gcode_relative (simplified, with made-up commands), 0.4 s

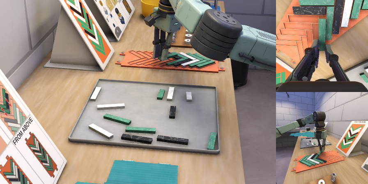R 680 -191 50, 11 -5 -99, -72 69 -11, 14. Base. Camera 564 1111 586, 13 -88 -46, -99 -15 1

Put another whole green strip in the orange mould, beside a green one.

G91 G1 X0.7 Y-2.5 Z-4.7 A-0.1 B-0.1 C-0.3 S0.5
